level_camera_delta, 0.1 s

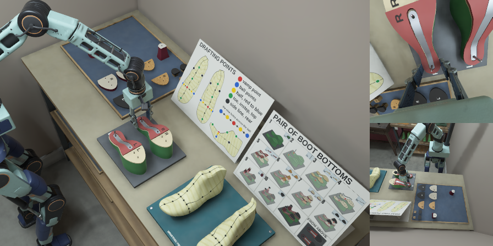R -162 1260 1055, 3 100 3, -79 4 -61, 52. Base. Camera 1323, 1 77 64, 100 -1 0

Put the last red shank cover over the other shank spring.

R500502500500500500510
